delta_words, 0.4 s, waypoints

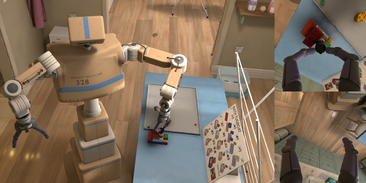R -451 1064 838, 0 100 0, 92 0 40, 126, tips 0 -74 146, 0 74 147. L 215 1322 1159, -1 100 -2, 77 2 64, 25, tips 0 22 130, 0 -20 131. Base. Camera 1431, 3 66 75, 100 -5 0

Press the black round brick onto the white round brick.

R right 0 tipaway 0i500500500 L left 2 down 5 away 1 close 14t500494497i500510496 B500500500
